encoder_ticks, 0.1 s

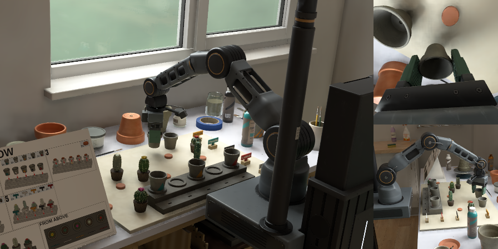R joints -5 50 74 0 57 133, 619 45 79, -1 -1 -100, -79 61 0, 55. Torso joints 434. Base. Camera -858 1238 846, 69 -63 -35, -65 -75 7
1994,2613,2890,2043,2694,3557,55,434,0,0,2048

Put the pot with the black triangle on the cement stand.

1994,2526,2962,2042,2708,3455,45,434,0,0,2048
